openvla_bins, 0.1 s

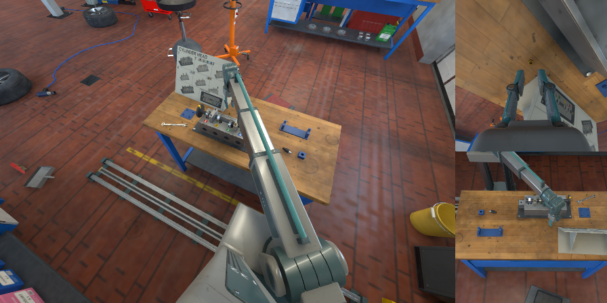R 13 -299 975, 0 50 86, -94 28 -17, 26. Base. Head 27 60. Camera 777, 0 -50 -87

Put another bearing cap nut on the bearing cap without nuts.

128 129 129 128 128 128 68 128 128 128 128 128
